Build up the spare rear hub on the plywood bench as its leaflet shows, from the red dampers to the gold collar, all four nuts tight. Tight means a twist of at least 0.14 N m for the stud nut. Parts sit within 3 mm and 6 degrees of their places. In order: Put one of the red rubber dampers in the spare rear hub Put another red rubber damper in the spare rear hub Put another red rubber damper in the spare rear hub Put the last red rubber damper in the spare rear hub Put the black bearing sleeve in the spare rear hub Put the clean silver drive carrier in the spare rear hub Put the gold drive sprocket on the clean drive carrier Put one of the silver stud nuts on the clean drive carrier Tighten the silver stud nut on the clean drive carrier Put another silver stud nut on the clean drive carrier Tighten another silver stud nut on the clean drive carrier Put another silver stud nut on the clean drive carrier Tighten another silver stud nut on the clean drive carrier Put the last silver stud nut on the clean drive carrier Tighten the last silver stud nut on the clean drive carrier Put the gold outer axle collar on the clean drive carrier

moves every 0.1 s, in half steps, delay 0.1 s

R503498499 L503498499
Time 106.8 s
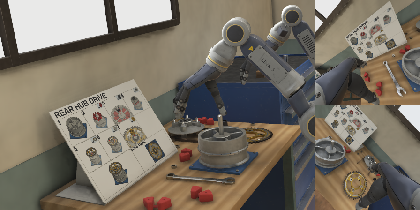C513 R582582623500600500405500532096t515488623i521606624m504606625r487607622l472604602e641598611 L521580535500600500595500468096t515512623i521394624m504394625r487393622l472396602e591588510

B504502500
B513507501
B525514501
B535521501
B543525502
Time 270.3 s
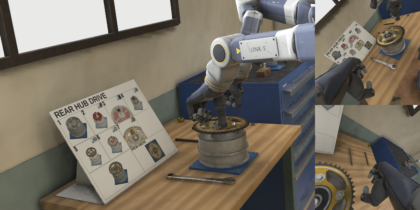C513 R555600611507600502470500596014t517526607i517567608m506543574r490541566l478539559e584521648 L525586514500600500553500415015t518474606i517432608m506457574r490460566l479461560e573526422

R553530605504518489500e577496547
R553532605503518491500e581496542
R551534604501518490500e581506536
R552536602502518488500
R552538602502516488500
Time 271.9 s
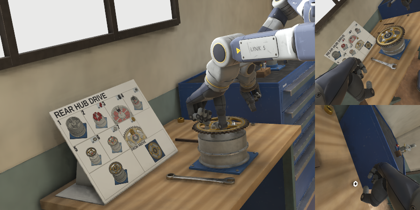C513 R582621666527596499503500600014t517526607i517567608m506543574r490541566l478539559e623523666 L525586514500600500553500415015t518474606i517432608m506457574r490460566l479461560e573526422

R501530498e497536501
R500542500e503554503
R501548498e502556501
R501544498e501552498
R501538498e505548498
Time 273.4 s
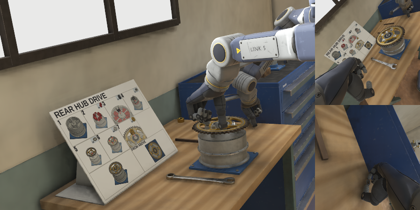C513 R582637666527596499503500600008t517530607i518563608m506543574r490541566l478539559e624540666 L525586514500600500553500415015t518474606i517432608m506457574r490460566l479461560e573526422

Ri500495500
Rt500499500i500499500
Rt500500499i500498499m500500499
Rt501503497i501497497m500500497r500500497l501500498
Rt501504497i501496497
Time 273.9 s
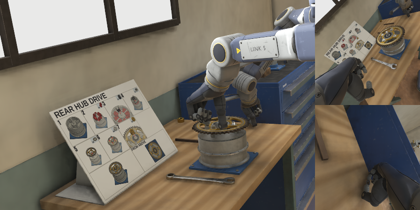C513 R582637666527596499503500600006t517530607i518560608m506543574r490541566l478539559e624540666 L525586514500600500553500415015t518474606i517432608m506457574r490460566l479461560e573526422

Rt501505498i501494498m500500497r500500497l501501497
Rt500504499m500500497r500500497
Rm500500497l501500498
Rm500500497r500500497l500500498
Rm500500497l500500498
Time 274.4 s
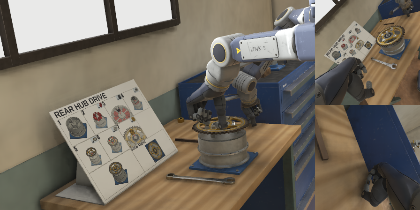C513 R582636666527596499503500600005t518532606i518560608m507543569r490540561l479540555e624540666 L525586514500600500553500415015t518474606i517432608m506457574r490460566l479461560e573526422

Rm500500497r500500497l500500498e524530498
Re544556494
Rm500500497r500501498l500501498e549570487
Re547574480
Re543574474
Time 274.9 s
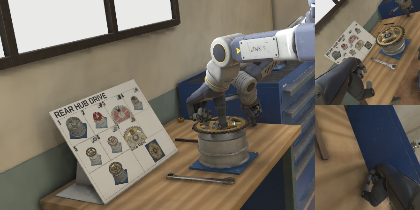C513 R582636666527596499503500600005t518532607i518560608m507543564r490541558l479540552e631550665 L525586514500600500553500415015t518474606i517432608m506457574r490460566l479461560e573526422

Rt499504498m500502499r499501499l500501499e538572469
Re533570465
Re529570459
Ri501494497r500501499e524568455
R501500498e519564451
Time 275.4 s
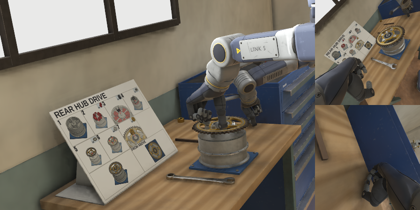C513 R582636666527596499503500600006t518532607i518560608m507545563r490542557l478542551e642570656 L525586514500600500553500415015t518474606i517432608m506457574r490460566l479461560e573526422

Re514562448
Re509560444
Re505558441
Re500554439
Re496550437
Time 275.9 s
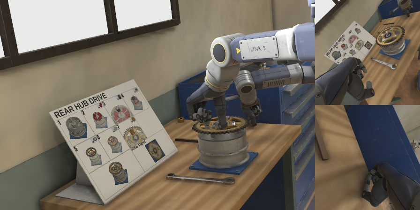C513 R582636666527596499503500600006t517532607i518560608m507545563r490543556l478542551e646586641 L525586514500600500553500415015t518474606i517432608m506457574r490460566l479461560e573526422

Re492546436
Re487542434
Re483538433
R500500500e480532436
Re476528439
